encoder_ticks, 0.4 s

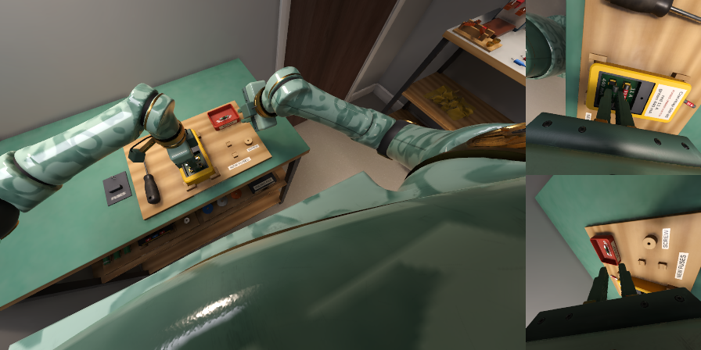R joints 36 39 -42 125 56 -91 -9, 494 -142 124, 61 28 -74, -78 4 -62, 20. L joints 75 22 -84 98 -147 110 133, 444 57 71, 0 0 -100, 100 5 0, 9. Torso joints 323. Camera 125 -26 536, 37 -18 -91, -44 -90 0
2454,2490,1565,3475,2688,1009,1944,20,2900,2294,1087,3168,377,3296,3567,9,323

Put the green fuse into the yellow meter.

2453,2489,1565,3474,2687,1010,1943,20,2893,2291,1080,3168,378,3283,3587,0,324
